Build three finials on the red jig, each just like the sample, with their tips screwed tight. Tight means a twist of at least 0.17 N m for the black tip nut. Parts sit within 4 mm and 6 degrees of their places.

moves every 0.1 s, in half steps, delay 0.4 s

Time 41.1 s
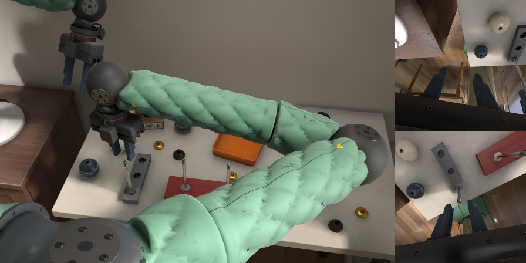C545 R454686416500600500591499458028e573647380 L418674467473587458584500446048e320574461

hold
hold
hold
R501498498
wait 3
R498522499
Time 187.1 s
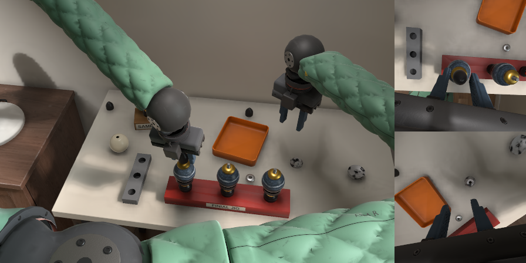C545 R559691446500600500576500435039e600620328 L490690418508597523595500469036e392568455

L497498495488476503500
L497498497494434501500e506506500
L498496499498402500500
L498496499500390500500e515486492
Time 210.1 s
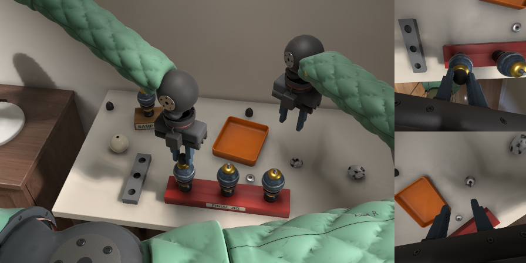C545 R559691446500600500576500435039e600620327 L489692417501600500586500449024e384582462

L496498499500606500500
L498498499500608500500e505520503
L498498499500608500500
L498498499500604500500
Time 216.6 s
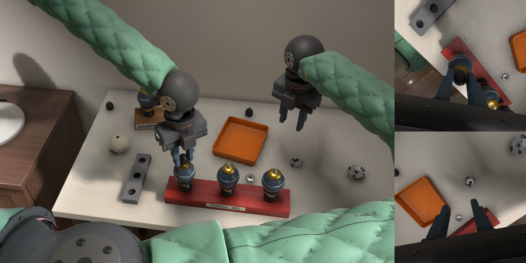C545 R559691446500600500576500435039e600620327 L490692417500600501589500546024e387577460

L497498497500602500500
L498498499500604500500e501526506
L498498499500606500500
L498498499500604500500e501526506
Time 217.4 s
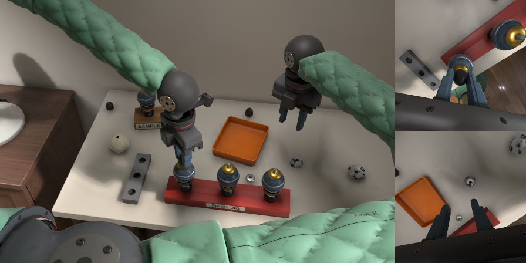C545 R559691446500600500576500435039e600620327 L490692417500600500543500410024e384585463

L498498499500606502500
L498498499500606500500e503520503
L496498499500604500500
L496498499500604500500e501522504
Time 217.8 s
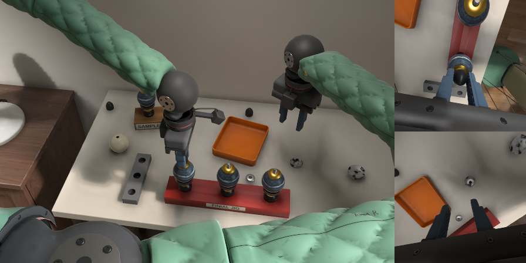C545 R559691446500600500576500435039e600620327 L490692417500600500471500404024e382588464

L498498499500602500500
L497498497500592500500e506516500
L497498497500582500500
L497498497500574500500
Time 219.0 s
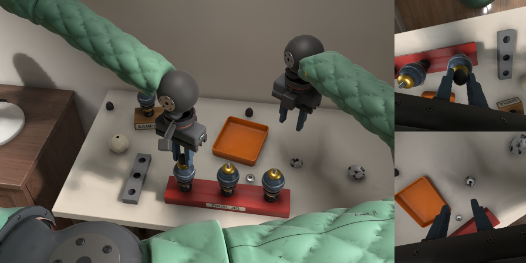C545 R559691446500600500576500435039e600620327 L489692417500600500420501560024e381594466

hold
L498496499502502500515
hold
hold
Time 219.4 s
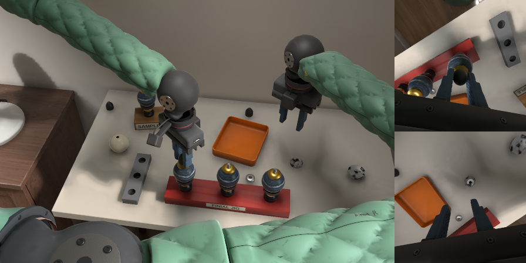C545 R559691446500600500576500435039e600620327 L490692417500600500438500578024e381595466

hold
R484496504 L495482497
R460492514 L490456494
R433488527 L476430487e479468499
R412486536 L456416474e467454498
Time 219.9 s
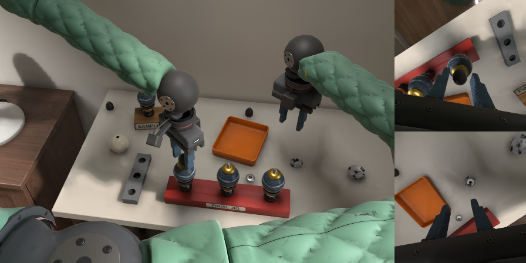C545 R559691446500600500576500435039e600620327 L490692417500600500438500579039e381594466

R399484542 L437416462500500500475e458450496
R395484543 L424424453
R397484540 L418434450
R399484542e466504587 L415438449
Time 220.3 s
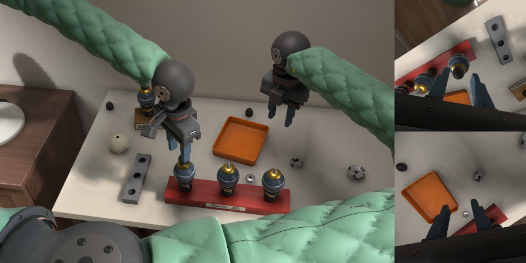C545 R550690450500600500576500435039e599620333 L487682415500600500438500579039e378590465

R399484542e459500593 L422444453
R401484541e460500586 L439452462
R399486542e452504590 L458470471
R401486541e451504586 L480486486
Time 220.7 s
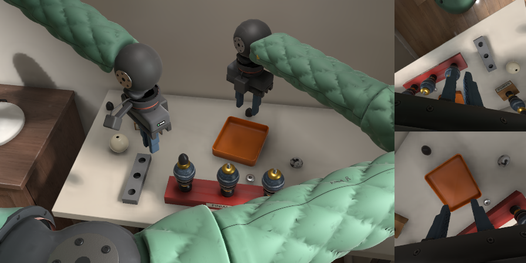C545 R532688458501600500576499435039e594620349 L473669407501600501438500579014e367579465

R397484542
R401488541
R397482542
R399484540
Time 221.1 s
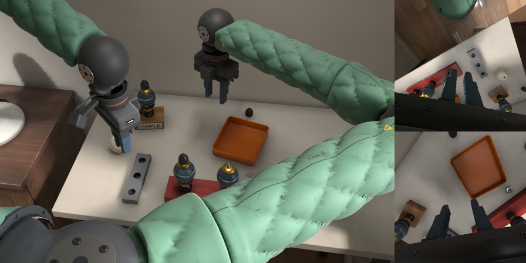C545 R508685468500600500576499435039e586620366 L460659399501600501438500579014e358572463

R397484540
R401484541e429498578
R397486542
R397486542
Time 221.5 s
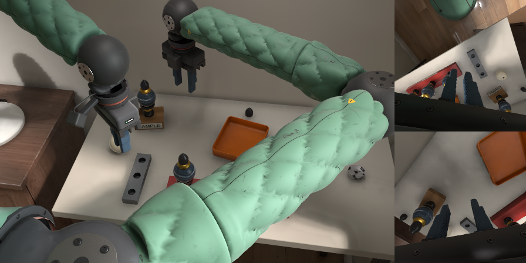C545 R487683478500600499576499435039e575619384 L460659400500600500438500579014e357572463

R399486540
R399484542
R399486542
R397492540
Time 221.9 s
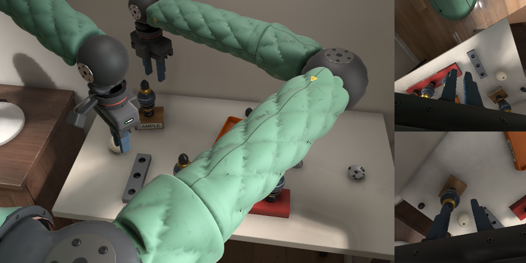C545 R469680485500600500576499435039e561618399 L460659399500600500438500579014e357572463

R404510538
R410534537
R431560528
R451584518
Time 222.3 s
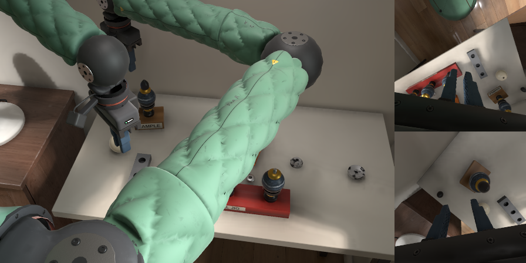C545 R445678496500600499576499435039e544618413 L460659399500600500438500579014e358572463

R477598508
R490606500
R500594498
R501576496
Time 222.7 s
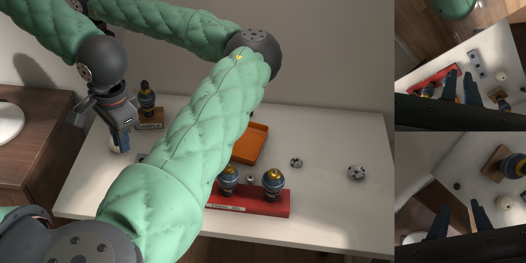C545 R428687503501600499576499435039e527622423 L459659400500600500438500579014e358572463

R501544498
R501520498
hold
hold
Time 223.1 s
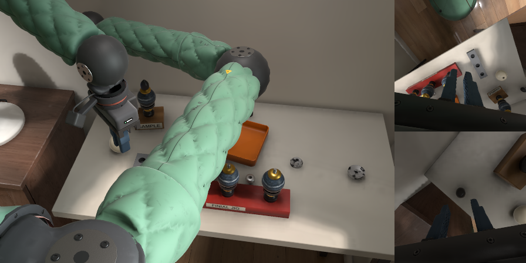C545 R426709504500600499576499435039e522633424 L460659400500600500438500579014e358572463

hold
hold
L501498498
R501496498 L503498497
R503496497 L503498495
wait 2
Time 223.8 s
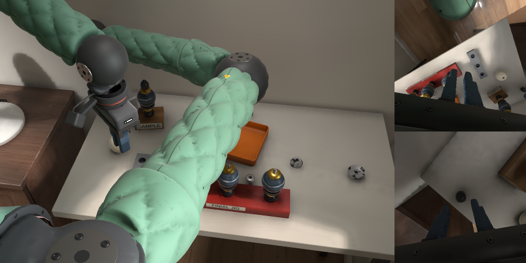C545 R426713504500600500576500435039e522636424 L460659400500600500438500579014e358572463

hold
R500522498
R499544496
R499556496
R500546498
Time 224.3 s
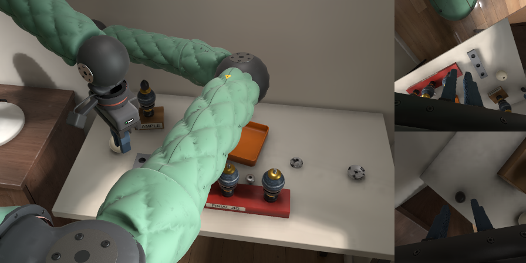C545 R427713504500600500576500435039e522636423 L460659399500600500438500579014e358572463

R499530496
R501516496
hold
hold
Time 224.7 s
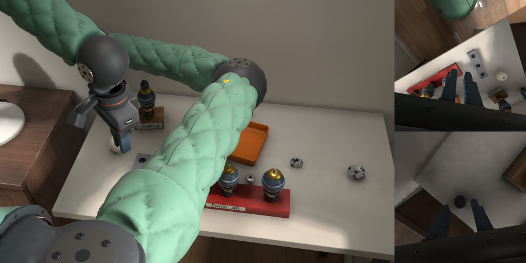C545 R427719504500600500576499435039e521641423 L460659399500600500438500579014e358572463

R500496498500498500475 L501498498
hold
hold
hold
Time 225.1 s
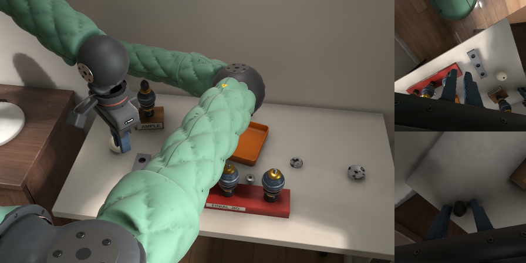C545 R427726504500600500576500435039e520643423 L460659399500600500438500579014e358572463

hold
hold
R500470498
R500440498500498500500
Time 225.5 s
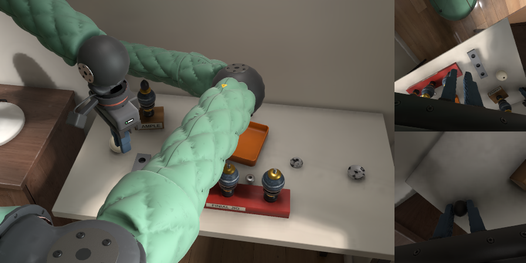C545 R427726504500600500577499436024e520643423 L460659399500600500438500579014e358572463

R501410498500494500500
R506396490500492500500
R518392481500490500500e526444496
R531400468500490500500
R548418453500488500500
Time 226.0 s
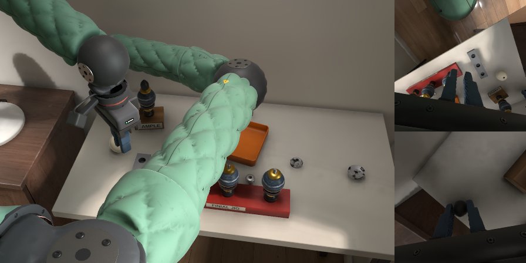C545 R427718504500600500577500436024e521640423 L460659399500600500438500579014e358572463

R563438439498488500500
R571460431498488500500
R578476423498488500500
R579488421500488500500
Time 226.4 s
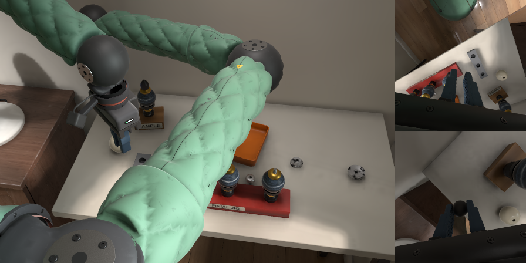C545 R431697499500600501582500442024e528628422 L460659399500600500438500579014e358571463

R578490423500490500500
R577492421498490500500
R575492422498488499500
R578492423498488499500
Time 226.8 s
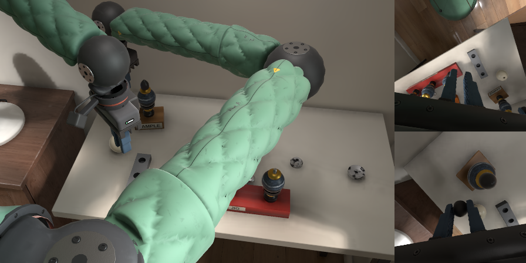C545 R444690487500600500586500449024e546623412 L460659399500600500438500579014e358572463

R576492423500490500500
R579492421500490500500e568492419
R577490421498488499500 Le495508503
R578488423498488499500
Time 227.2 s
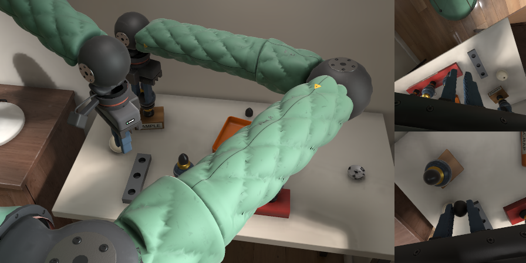C545 R463688469500600501590500457024e563622397 L460659399500600500438500579014e358572463

R576490423500490500500
R577494421500490500500
R576490423498488500500
R576488423498488499500
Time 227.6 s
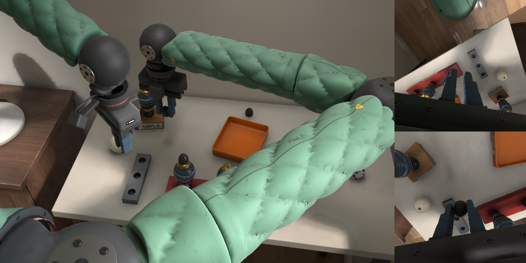C545 R480687453500600500593500464024e578619379 L461659399500600500438500579014e358572463

R574490424500490498500
R576490423500490498500
R572490426498490500500e535492390
R564490435498490500500
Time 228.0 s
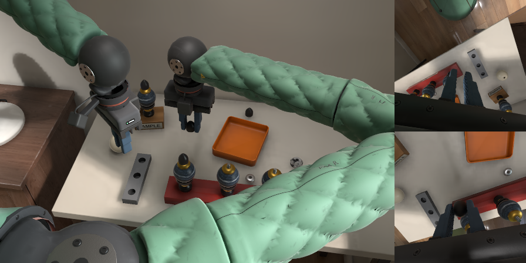C545 R494686439500600500596501471024e590618358 L461659399500600500438500579014e358571463

R551492446500492500500
R528498472500496498500
R508504492
R499506502
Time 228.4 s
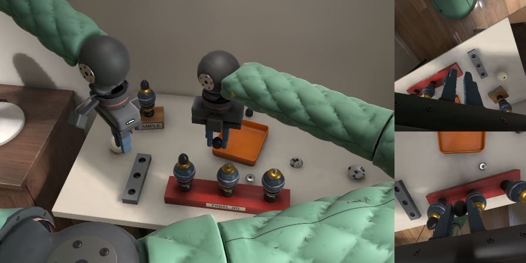C545 R512684421500600500598500479024e599617334 L460659399500600500438500579014e357572463

R497504503
R498500500
hold
hold
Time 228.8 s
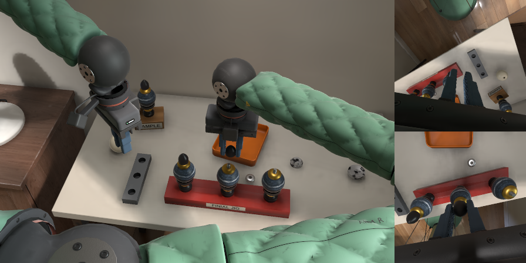C545 R518684416500600500598500482024e601617323 L460659399500600500438500579014e357572463

hold
hold
hold
hold
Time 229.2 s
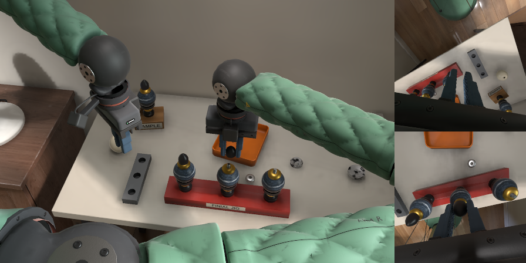C545 R518685416500600500598500482024e601618323 L460659399500600500438500579014e357572463

R498498499
R496498499
R494496500
hold
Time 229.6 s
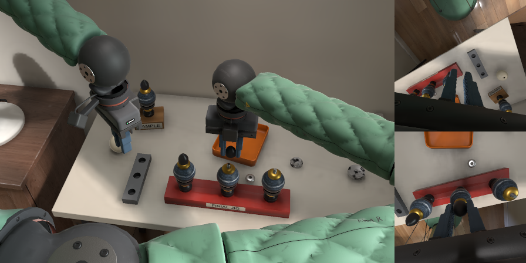C545 R518685416500600500598500482024e601618323 L460659399500600500438500579014e357572463

hold
hold
R496498491
R496500484
R495502481
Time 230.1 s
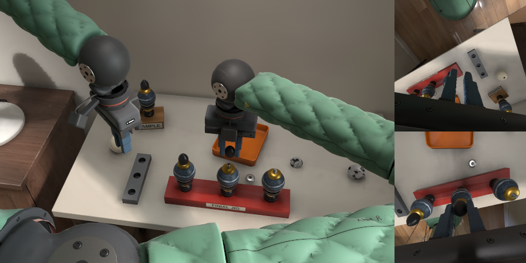C545 R518685417500600500598500482024e601618324 L460659399500600500438500579014e357572463

R494504483
R495506487
R496506493
R497506497
R498506499
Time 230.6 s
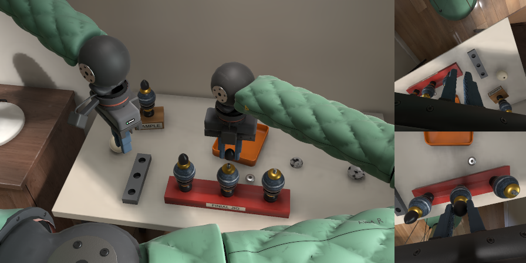C545 R517686414500600500598500482024e601618322 L460659399500600500438500579014e357572463

R498506499
R497506497
R497508497
R498508499
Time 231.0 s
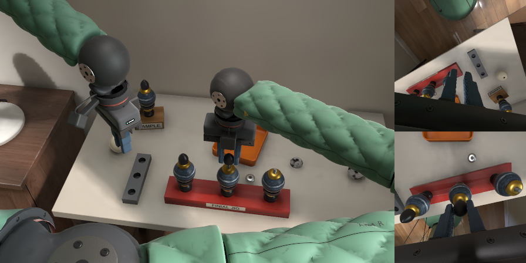C545 R517688413500600500598500482024e601619321 L460659399500600500438500579014e357572463

hold
hold
R498498499500546500500
R498498499500592500500e499504504
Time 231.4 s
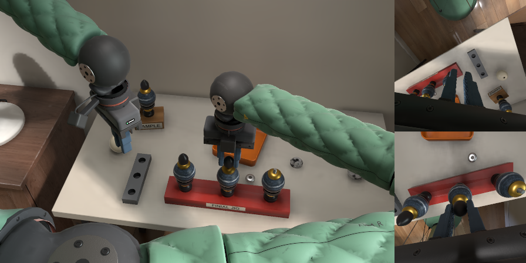C545 R517690413500600500598500482024e601620321 L460659399500600500438500579014e357572463

R498498499500612500500
R498498499500614500500e499504504
R498498499500614500500
R498498499500610500500e498506507
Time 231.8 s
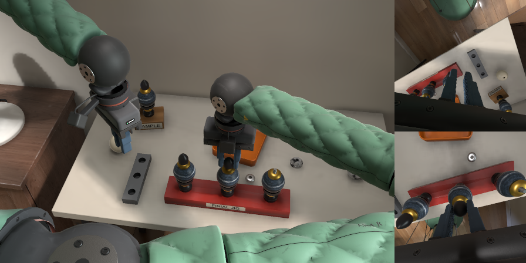C545 R517691413500600500596500471024e601620321 L460659399500600500438500579014e357572463

R498498499500612500500
R498498499500614500500e498506507
R498498499500612500500
R498498499500612500500
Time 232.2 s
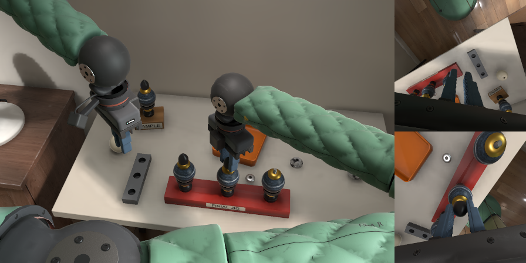C545 R517691413500600500553500415024e601621321 L460659399500600500438500579014e358571463

R497498497500612500500e498502507
R498498499500614500500
R498498499500614500500
R498498499500612500500
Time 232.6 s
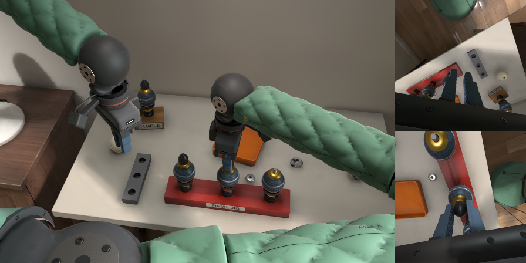C545 R517691413500600500465500406024e601622321 L460659399500600500438500579014e357571463

R498498499500612500500e498506507
R498498499500610500500
R498498499500614500500
R498498499500612500500e498506507
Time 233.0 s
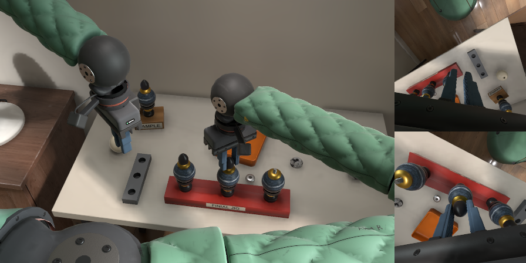C545 R517691413500600500412500453024e601622320 L460659399500600500438500579014e357572463

R498498499500614500500
R498498499500614500500
R498498499500612500500e498506507
R498498499500614500500
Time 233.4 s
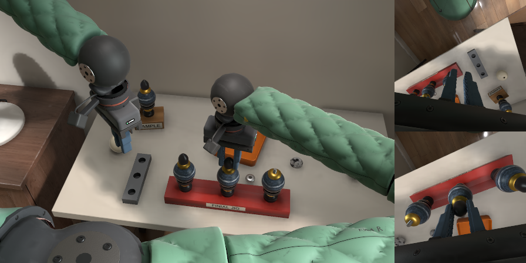C545 R517691413500600500405500531024e601624320 L460659399500600500438500579014e357571463

R498498499500612500500
R498500499500606500515e498506507
R498500499500568500512
hold
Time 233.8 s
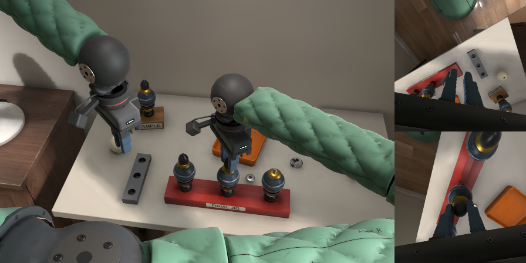C545 R517691413500600500469500595024e601624320 L460659399500600500438500579014e357571463

R498498499
R498496499500492500500
R496494499500456500500
R496494499502414500500
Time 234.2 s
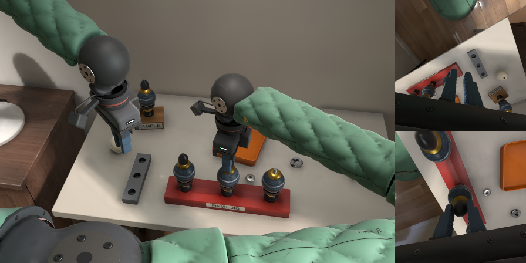C545 R517691413500600500536500593034e601625320 L460659399500600500438500579014e357571463

R496494499502392500500e500494506
R498496499500388500500
R498496499500388498500
R498496499500390500500
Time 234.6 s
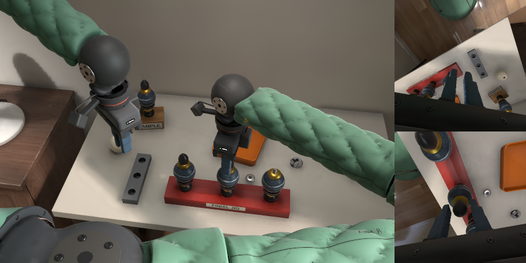C545 R517691413500600500526500597036e601625320 L460659399500600500438500579014e357571463

R498496499500388500500e500496506
R498498499500388500500
R496496499502388500500
R496498499500390500500e500498506
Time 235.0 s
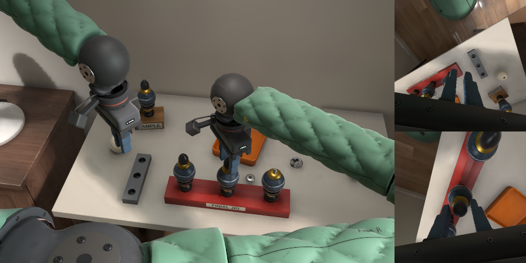C545 R517691413500600500450500587036e601624321 L460659399500600500438500579014e357572463

R498498499500388500500
R498498499500388500500
R498498499500386500500e498498509
R498496499500388500500
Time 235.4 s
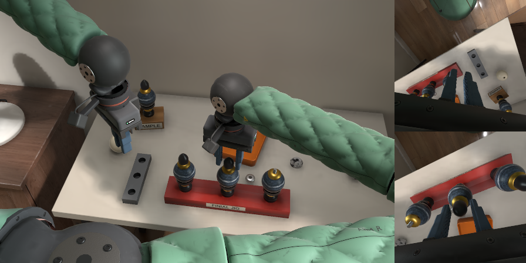C545 R517691413500600500403500524036e601623321 L460659399500600500438500579014e357572463

R498496499500390500500
R498496499500388500500e500494506
R498496499500390500500
R498496499500390500500
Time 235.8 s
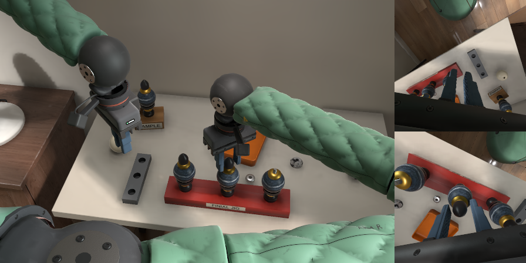C545 R517691413500600500411500454036e601622321 L460659399500600500438500579014e357571463

R498498499500390500500
R498496499500390500500e501496504
R498496499500388500500
R498496499500386500500
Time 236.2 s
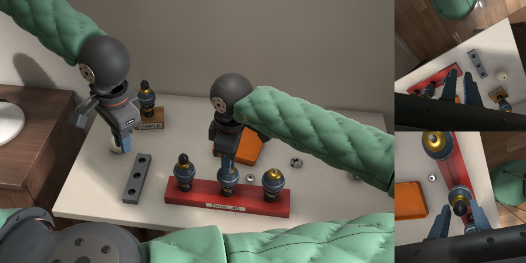C545 R517691413500600500482500402036e601621321 L460659399500600500438500579014e357572463

R498498499500388500500e500496506
R498498499500390500500
R498496499500390500500
R498496499500390500500
